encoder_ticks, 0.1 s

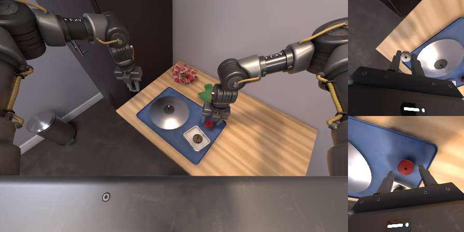R joints 95 25 -118 116 -65 -8 11, 439 -183 54, 1 0 -100, -20 -98 0, 66. L joints 101 20 -116 81 -69 13 148, 595 206 125, 0 0 -100, -6 -100 0, 27. Torso joints 803. Base. Head 0 58. Camera 119 1 624, 52 0 -85, 0 -100 0
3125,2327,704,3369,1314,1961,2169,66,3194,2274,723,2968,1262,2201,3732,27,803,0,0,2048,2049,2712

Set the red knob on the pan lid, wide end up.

3097,2322,697,3346,1326,1940,2153,66,3194,2275,723,2970,1262,2201,3732,0,803,0,0,2048,2049,2712
